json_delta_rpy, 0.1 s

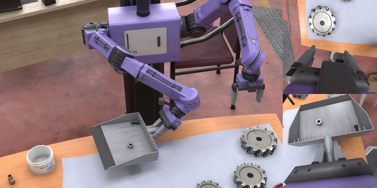R 571 -22 822, 18 -73 -66, -97 -22 -2, 26. L 541 362 931, 0 0 -100, 0 -100 0, 94. Camera 1715 -152 2031, -76 6 -65, 11 99 -4

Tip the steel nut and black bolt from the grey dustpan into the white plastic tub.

{"right": {"position": {"x": 2.6, "y": -16.1, "z": 8.4}, "rotation": {"roll": 0.4, "pitch": -1.7, "yaw": 1.4}, "grip": 0.17}}
